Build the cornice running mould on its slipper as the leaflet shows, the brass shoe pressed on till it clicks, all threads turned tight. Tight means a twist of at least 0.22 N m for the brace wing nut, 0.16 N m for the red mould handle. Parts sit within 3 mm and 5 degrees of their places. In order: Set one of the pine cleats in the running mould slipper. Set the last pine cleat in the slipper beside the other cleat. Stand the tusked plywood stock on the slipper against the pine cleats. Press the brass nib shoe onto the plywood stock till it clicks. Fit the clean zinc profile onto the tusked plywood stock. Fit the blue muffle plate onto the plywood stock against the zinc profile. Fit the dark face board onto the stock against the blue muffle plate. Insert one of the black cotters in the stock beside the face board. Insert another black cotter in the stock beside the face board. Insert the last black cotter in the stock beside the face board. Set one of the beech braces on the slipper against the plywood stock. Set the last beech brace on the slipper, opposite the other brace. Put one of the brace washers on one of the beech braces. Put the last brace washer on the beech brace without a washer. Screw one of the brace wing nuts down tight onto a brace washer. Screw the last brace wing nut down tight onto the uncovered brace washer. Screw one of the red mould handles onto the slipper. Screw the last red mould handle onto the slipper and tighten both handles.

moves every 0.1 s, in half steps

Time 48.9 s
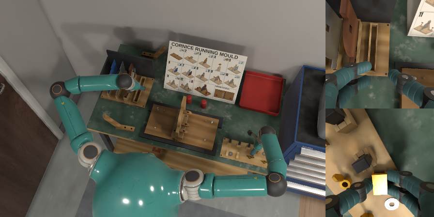C564 R608924393499600500567501574015t500484645i512516646m488516646e600834325 L450881467511591540596500473023t500521645i512480646m488480647e369832431

R500474500 L418522553506500498500
R500468500 L419524552507500497500
R501472502 L423524551508500499500
R501484502 L426522548506500500500
R500494500 L442518539e473500474
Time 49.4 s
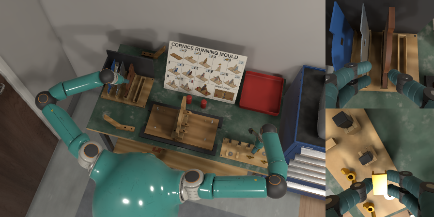C564 R608918393499600500567501574015t500484645i512516646m488516646e600832323 L428887481512588545596500473023t500521645i512480646m488480647e354835420

L460512528504498499500e482496481
L480506514
hold
hold
hold
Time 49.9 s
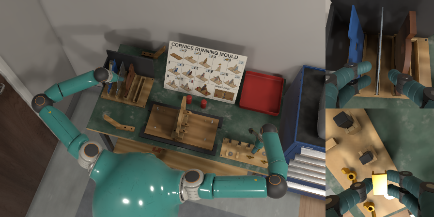C564 R608918393499600500567501574015t500484645i512516646m488516646e600832323 L423889485513588546597500474023t500521645i512480646m488480647e352834418

hold
hold
R496474501500498500500 L500500500
R490448506500494500500
R468436517499482498500
R446438527499468498500
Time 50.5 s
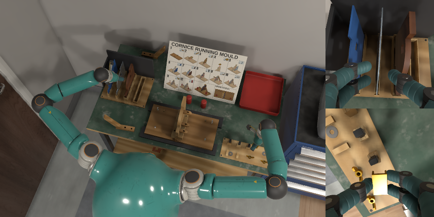C564 R603907395499600500559500581015t500484645i512516646m488516646e599831322 L423889485513588547597500474023t500521645i512480646m488480647e352834418

R428448536500456500500
R418456542500450500500
R414460544500448500500e501498547
R414460544500446500500e499496554
R414460544500448500500e497498559
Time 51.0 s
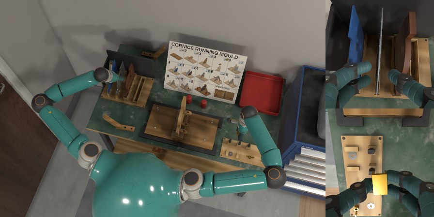C564 R581895407500600500516500599015t500484645i512516646m488516646e600830332 L423889485513588547597500474023t500521645i512480646m488480647e352834418

R414462544500448500500e494498567
R414462544500446500500e490494568
R414462544500446500500
R411462543500448500500
R412460545502448499500
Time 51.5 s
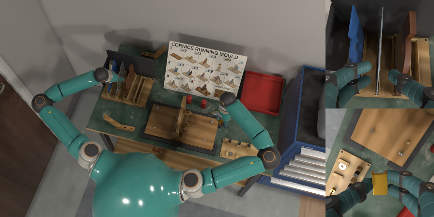C564 R558885418501600501467500594015t500484645i512516646m488516646e597829351 L423889485512588546597500474023t500521645i512480646m488480647e352834418

R414460544502448499500
R414462544500448500500
R414462544501448502500
R414462544501448502500e454486571
R414460544502446499500e444480573
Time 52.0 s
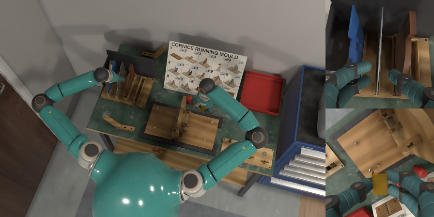C564 R534874430500600502426499567015t500484645i512516646m488516646e586827372 L423889485512588546597500474023t500521645i512480646m488480647e352835418

R414464544502448499500e439482570
R415468541501448502500
R421476539501452502500
R438488533503462501500
R457500521502474499500
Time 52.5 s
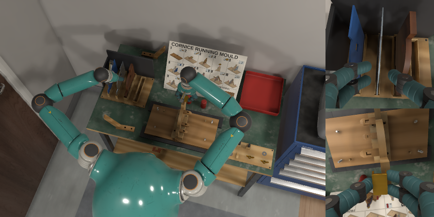C564 R514868440499600502405498530015t500484645i512516646m488516646e571824389 L423889485513588546597500474023t500521645i512480646m488480647e352835418

R478504510500486500500
hold
hold
R500500500
hold
R500506500
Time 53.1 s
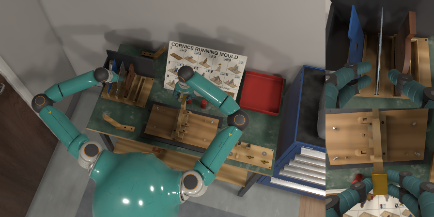C564 R513868441499600502404498527015t500484645i512516646m488516646e569825391 L423889485513588546597500474023t500521645i512480646m488480647e352835418

R502512499503498501500
R502514499
R502514499
R499516498
R499516498
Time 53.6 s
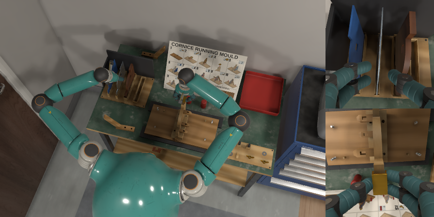C564 R513872441498600503403497526015t500484645i512516646m488516646e570827390 L423889485513588546597500474023t500521645i512480646m488480647e352835418

R502514499
R503514501
R500516500
R500520500
R503524501
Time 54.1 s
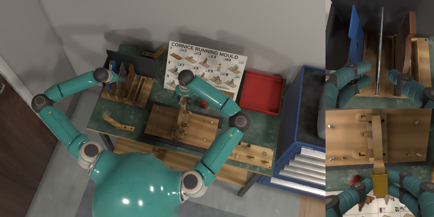C564 R513874441498600504403497526014t500484644i512516646m488516646e571828390 L423889485513588547597500474023t500521645i512480646m488480647e352834418

R503524501
hold
hold
R502516499
R502510499
R500504500
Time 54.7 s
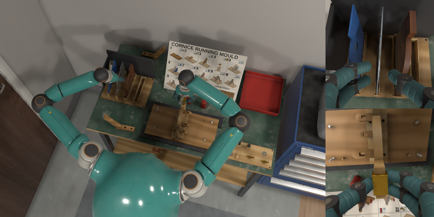C564 R513874441498600503403497526014t500485644i512516646m488516646e571828390 L423889485513588546597500474023t500521645i512480646m488480647e352835418

R498496501
R500492500
R500490500e496488500
R501490502
hold
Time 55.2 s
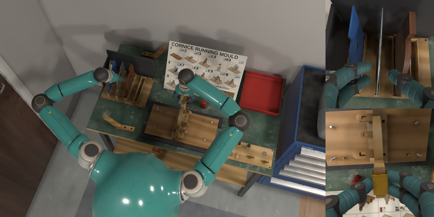C564 R513873441498600503403497526015t500484644i512516646m488516646e570827390 L423889485513588547597500474023t500521645i512480646m488480647e352835418

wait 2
R500502500t500512495i500490497m500491497
R499506498503500501500t500499500i500499500m500499500
R500506500t500498500i500501500m500501500
R500504500t500498500i500503500m500503500
R500502500t500498500i500504500m500504500
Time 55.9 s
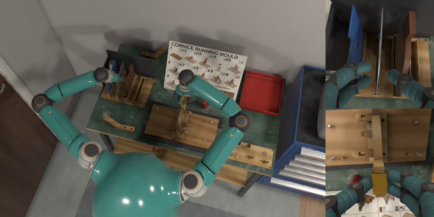C564 R513874441497600504403496526020t500481645i512518646m488518646e571827390 L423889485513588547597500474023t500521645i512480646m488480647e352834418

hold
Rt500498500
Rt500497500
Ri500501500m500501500
Rt500498500i500501500m500501500
Ri500501500m500501500 L500502500t500496500i500504500m500504500
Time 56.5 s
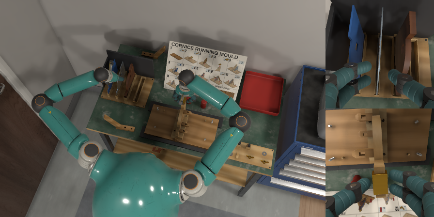C564 R513874441497600504403497526027t500478645i512521647m488521647e571827390 L423889485513588546597500474023t500521645i512480646m488480647e352835418

Rt500499500i500501500m500501500 L500514506498502501500m500505500
L501526515t500496500i500504500
L503532518t500495499i500504499m500504499
L505534518t500499500i500501500m500501500
L503528514t500496499i500503499m500504499
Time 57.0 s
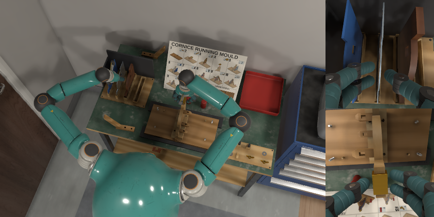C564 R513874441498600504403497526028t500477645i512522647m488522647e571827390 L423896488513588545596500473012t500515645i512485646m488485646e353837420

L504520509t500501501i500500501m500500501
L502512506
hold
Lm500499500
hold
R500498500 Lt500495500i500505500m500505500
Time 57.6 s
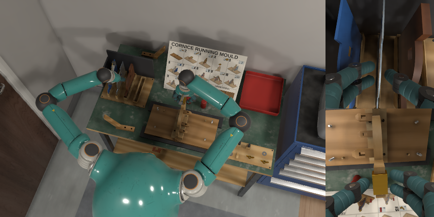C564 R513874441498600504403497526028t500477645i512522647m488522647e571827390 L424899490513588546596500473013t500515646i512485647m488485647e354839421

R500486500 Li500506500
R504474499501500502500 Lt500494500i500506500m500506500
R521470488502500512500 Lt500494500i500506500m500506500
R543476473506500526500 Lt500494500i500506500m500506500
R564498460510500537500 Lt500493497i500506498m500506498
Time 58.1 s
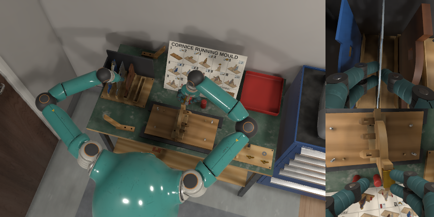C564 R519868437485599507405483526029t500477645i512522647m488522647e578827384 L424898490513588546596500473000t500508647i512492648m488492648e354838421

R576522453510500543500e602538380 Lt500485492i500512494m500512494
R578540451511498545500 Lt500478486i500518490m500518490
R576548452511498545500 Lt500478486m500518490
R574552452509498546500 Lt500477486i500519490m500519490
R572554453509498546500
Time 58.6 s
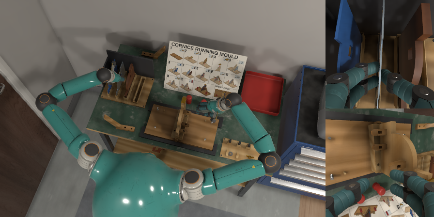C564 R538879424445582516421443521029t500477645i512522647m488522647e599837349 L424899490513588546596500473000t500507645i512494646m488494646e354839421

R570556454510498543500
R567556457509498541500
R564558460509498539500
R559556464510498537500 L500498500
R545544472509498529500 L500490500
